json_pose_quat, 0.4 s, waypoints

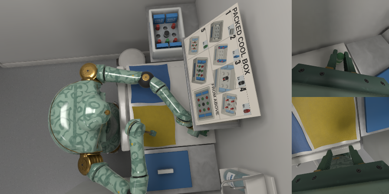R 377 -90 152, 0 0 -100, 0 -100 0, 50. L 769 -113 79, 68 -37 -63, -48 -88 0, 20. Base. Camera 423 -138 1277, 1 21 -98, 100 -5 0
{"right": {"position": [0.377, -0.090, 0.152], "rotation": [0.000, -1.000, 0.000, 0.002], "gripper": 0.050}, "left": {"position": [0.769, -0.113, 0.079], "rotation": [0.107, 0.874, -0.226, 0.416], "gripper": 0.020}, "base": [0.000, 0.000, 0.000]}

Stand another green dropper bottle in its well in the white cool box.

{"right": {"rotation": [0.000, -1.000, 0.000, 0.001]}, "left": {"position": [0.679, -0.009, 0.137], "rotation": [0.094, 0.883, -0.199, 0.415], "gripper": 0.000}}
